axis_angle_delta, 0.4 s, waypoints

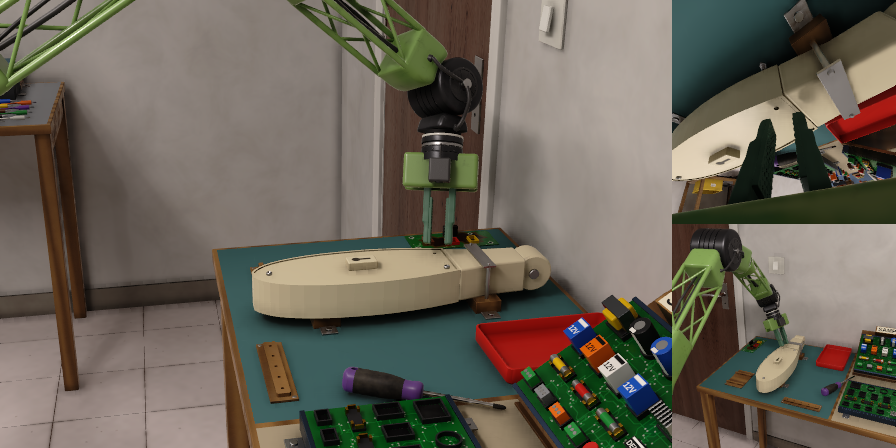R 980 -17 885, -14 -42 -90, 93 -36 2, 20. Base. Camera 583 -1249 1414, 18 92 -36, 98 -19 0

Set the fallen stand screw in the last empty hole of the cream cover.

position: 0.2 4.8 -3.0; rotation: -0.92 0.34 0.17 28.1
base: 0.0 0.0 0.0
